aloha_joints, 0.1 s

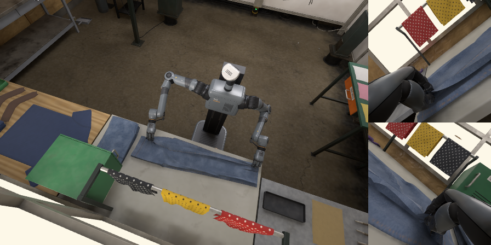R joints -39 80 16 114 85 -7 -8, 510 -491 862, 47 9 -88, 86 16 48, 0, tips 18 44 122, 25 59 126, 6 59 125, -13 50 121. L joints -36 39 8 135 18 -33 24, 459 382 852, 48 -1 -88, -88 -1 -48, 0, tips 17 -44 121, 24 -57 125, 6 -55 124, -13 -50 121. Torso joints 583. Base. Camera 1103 -88 2290, -50 -12 -86, -30 95 5
[-0.620, 0.686, 0.136, 2.360, 0.319, -0.571, 0.423, 0.00, 0.017, -0.044, 0.121, 0.024, -0.057, 0.125, 0.006, -0.055, 0.124, -0.013, -0.050, 0.121, -0.688, 1.400, 0.285, 1.982, 1.491, -0.118, -0.148, 0.00, 0.018, 0.044, 0.122, 0.025, 0.059, 0.126, 0.006, 0.059, 0.125, -0.013, 0.050, 0.121, 0.583, 0.000, 0.000, 0.000]

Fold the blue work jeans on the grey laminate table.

[-0.629, 0.679, 0.134, 2.358, 0.316, -0.560, 0.418, 0.00, 0.022, -0.075, 0.103, 0.022, -0.033, 0.113, 0.006, -0.045, 0.119, -0.013, -0.050, 0.121, -0.674, 1.386, 0.286, 1.976, 1.578, -0.138, -0.248, 0.00, 0.023, 0.076, 0.102, 0.022, 0.032, 0.112, 0.006, 0.045, 0.118, -0.013, 0.051, 0.121, 0.583, 0.000, 0.000, 0.000]
